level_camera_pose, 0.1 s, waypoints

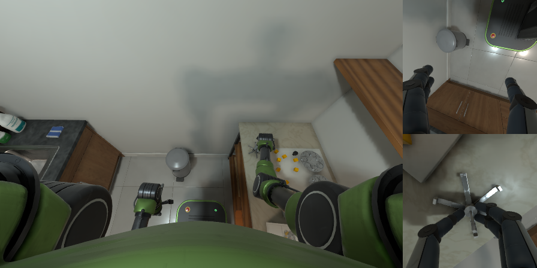R 407 974 431, -5 100 -6, -65 -8 -76, 17, tips 0 -18 146, 12 18 146, -12 15 146. L -228 868 81, -8 96 28, 4 28 -96, 126, tips 0 75 145, 12 -74 147, -12 -74 147. Base. Camera 1813, 0 87 50, 100 0 0
R602744358495600494435492424017t500500500i500500500m500500500 L443717270492596528504528404126t500500500i500500500m500500500 B500500500

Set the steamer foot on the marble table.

R602744358496600494435493425029t500494500i500506500m500508500 L443717270491596528504528404126
